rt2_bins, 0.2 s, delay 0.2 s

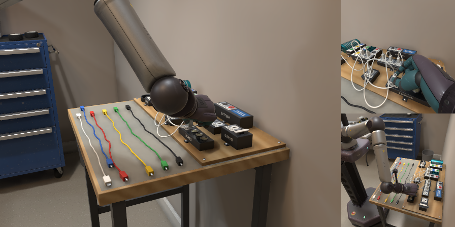R 629 -113 875, 8 65 -76, 98 7 17, 0, tips 18 37 124, 16 59 126, 7 45 63, -10 44 56, -22 42 51. Base. Camera 265 -842 1190, 36 87 -34, 92 -39 -2

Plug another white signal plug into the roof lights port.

0 128 128 128 128 128 128 249 129 116 131 126 141 131 128 128 128 128 128 128 128 128 128 128 128 128
